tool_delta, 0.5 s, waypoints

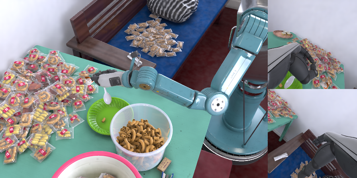R 96 804 1305, 0 100 0, -93 0 38, 96, tips 15 -12 123, 21 106 124, 4 106 125. L -129 895 862, -44 47 76, 86 -1 51, 0, tips 16 -36 106, 19 -55 108, 6 -43 70. Camera 1085, 0 75 66, 100 -1 0

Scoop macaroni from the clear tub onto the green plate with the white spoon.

R500500500 L558503395506495495501t501497498i500504498m500500499
